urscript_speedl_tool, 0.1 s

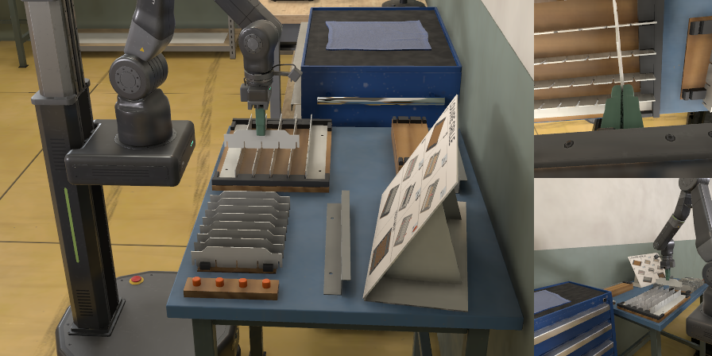R -35 721 1678, 0 100 0, -9 0 -100, 1. Base. Camera 853, -1 45 89, 100 3 0

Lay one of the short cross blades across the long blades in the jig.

speedl(in_tool([0.025, -0.281, -0.020, 0.00, 0.00, 0.00]), a=5)
rq_move(255)
set_base([0.000, 0.000, 0.00])
